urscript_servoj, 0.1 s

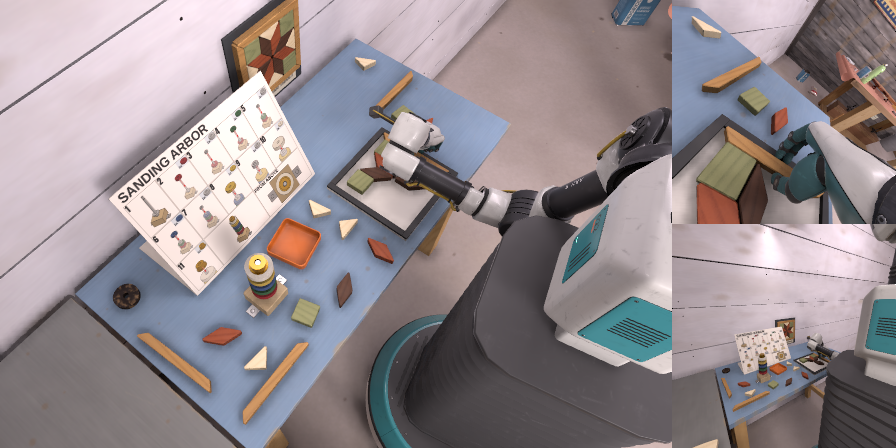R joints 13 3 89 -34 -105 93, 401 -360 30, 0 0 -100, -20 -98 0, 20, tips 15 29 124, 24 64 125, 7 65 125, -10 42 58, -22 42 52. Torso joints 390. Base. Camera 270 436 1051, 19 -44 -88, -90 -44 3
servoj([0.2197, 0.0593, 1.5450, -0.6007, -1.8346, 1.6253])
rq_move(201)
set_thumb([0.015, 0.029, 0.124])
set_index([0.024, 0.064, 0.125])
set_middle([0.007, 0.065, 0.125])
set_ring([-0.010, 0.042, 0.058])
set_little([-0.022, 0.042, 0.052])
set_torso([0.390])
set_base([0.000, 0.000, 0.0000])

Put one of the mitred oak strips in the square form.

servoj([0.2224, 0.0600, 1.5517, -0.6016, -1.8426, 1.6193])
rq_move(199)
set_thumb([0.016, 0.029, 0.124])
set_index([0.024, 0.065, 0.125])
set_ring([-0.011, 0.042, 0.058])
set_little([-0.021, 0.042, 0.052])
set_base([0.000, 0.000, -0.0005])
